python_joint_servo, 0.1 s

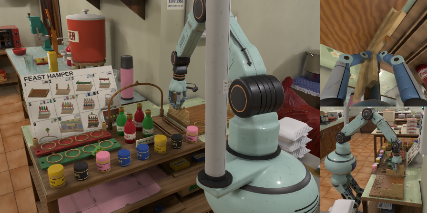R joints 15 40 93 3 38 -105, 517 -139 79, 2 0 -100, 3 100 0, 2, tips 0 -13 146, 6 5 145, -4 5 145. Torso joints 282. Base. Camera -491 666 634, 75 -52 -40, -56 -83 3
arm.servo_j([0.254, 0.705, 1.617, 0.059, 0.671, -1.834])
arm.gripper.move(0.002)
arm.move_thumb(0.000, -0.013, 0.146)
arm.move_index(0.006, 0.005, 0.145)
arm.move_middle(-0.004, 0.005, 0.145)
torso.move(0.282)
base.move(0.000, 0.000, 0.000)

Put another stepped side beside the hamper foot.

arm.servo_j([0.254, 0.710, 1.629, 0.063, 0.645, -1.837])
arm.gripper.move(0.029)
arm.move_thumb(0.000, 0.013, 0.128)
arm.move_index(-0.023, -0.013, 0.118)
arm.move_middle(0.024, -0.014, 0.117)
